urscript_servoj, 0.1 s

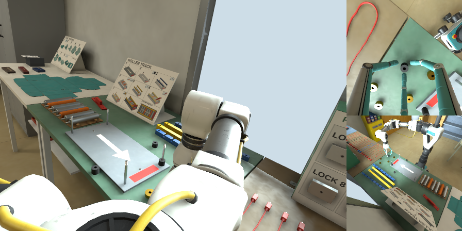R joints 89 62 -83 92 -93 92 105, 549 -324 15, 0 0 -100, -26 97 0, 40, tips 0 -27 200, 23 13 200, -23 13 199. Torso joints 281. Base. Camera 232 -589 453, 62 69 -38, 78 -61 16
servoj([1.5598, 1.0821, -1.4482, 1.6122, -1.6235, 1.6041, 1.8332])
rq_move(196)
set_thumb([0.000, -0.027, 0.200])
set_index([0.023, 0.013, 0.200])
set_middle([-0.023, 0.013, 0.199])
set_torso([0.281])
set_base([0.000, 0.000, 0.0000])

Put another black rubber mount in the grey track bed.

servoj([1.5597, 1.0833, -1.4479, 1.6140, -1.6240, 1.6027, 1.8338])
rq_move(202)
set_thumb([0.000, -0.023, 0.200])
set_index([0.020, 0.012, 0.200])
set_middle([-0.021, 0.012, 0.199])
set_base([0.000, 0.000, -0.0001])
